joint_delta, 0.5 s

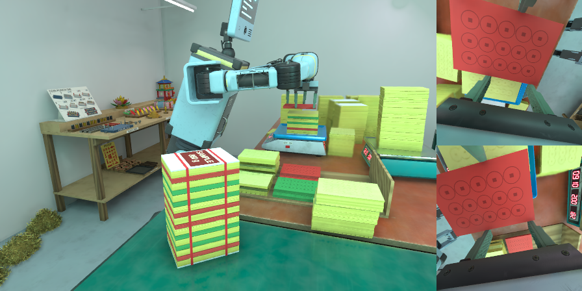R joints 115 10 -81 87 -88 101 -6, 478 3 275, 1 -3 -100, 99 -12 1, 76. L joints 121 35 -88 110 -80 96 -21, 439 135 274, -1 2 -100, -99 11 1, 75. Torso joints 447. Base. Camera 360 -1429 464, -22 94 -27, 98 22 -2

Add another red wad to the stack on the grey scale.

R502387488351482482464501 L484581502490480506406501 B500500500
